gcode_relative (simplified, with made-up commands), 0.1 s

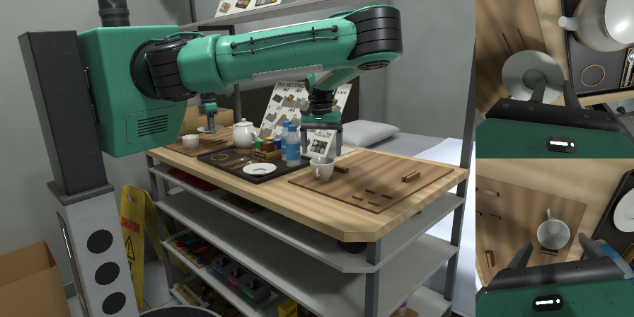R 524 -286 102, 0 0 -100, -36 93 0, 96. L 498 278 99, 0 0 -100, -41 -91 0, 35. Base. Camera -306 -942 427, 58 76 -30, 78 -63 -8

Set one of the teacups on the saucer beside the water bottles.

T2 G91 G1 X-7.5 Y-18.0 Z-2.6 A0.0 B0.0 C1.1 S25.3
